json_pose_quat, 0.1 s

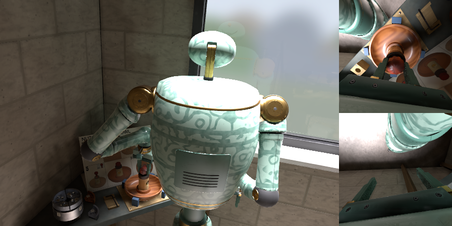R 179 -157 39, 0 1 -100, 0 100 1, 110. L 232 266 141, 0 1 -100, 35 94 1, 42. Base. Camera -941 53 953, 92 8 -38, 11 -99 5
{"right": {"position": [0.179, -0.157, 0.039], "rotation": [0.001, 0.000, 1.000, 0.003], "gripper": 0.110}, "left": {"position": [0.232, 0.266, 0.141], "rotation": [0.001, -0.179, -0.984, -0.005], "gripper": 0.042}, "base": [0.000, 0.000, 0.000]}

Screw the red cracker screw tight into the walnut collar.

{"right": {"position": [0.179, -0.157, 0.038]}, "left": {"position": [0.232, 0.267, 0.141], "rotation": [0.000, -0.380, -0.925, -0.005], "gripper": 0.028}}
